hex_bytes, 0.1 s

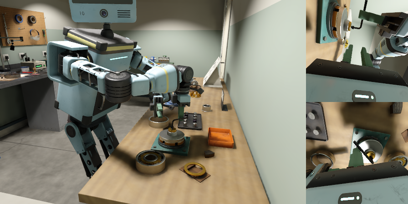R 131 362 918, 0 100 0, 16 0 -99, 0. L 38 359 979, 9 0 -100, 0 -100 0, 26. Base. Camera 478, 0 30 96, 100 0 0

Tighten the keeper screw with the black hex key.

82F8BC7FC800800800FFF800800800800800800C38800800800
